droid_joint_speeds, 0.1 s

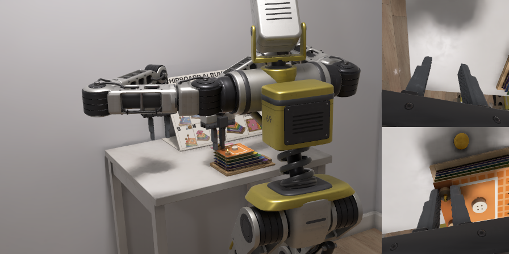R joints 104 -6 -109 99 -78 68 -88, 308 94 79, 0 0 -100, 14 -99 0, 16. L joints 98 78 -93 130 -85 93 -128, 324 296 144, 1 0 -100, 0 -100 0, 40. Torso joints 331. Base. Camera -1269 672 653, 92 -28 -29, -31 -95 -5

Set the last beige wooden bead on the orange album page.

[0.00, 0.00, 0.00, 0.00, 0.00, 0.00, 0.00, 0.67, 0.00, 0.00, 0.00, 0.00, 0.00, 0.00, 0.00, 0.63, 0.000, 0.000, 0.000, 0.00]
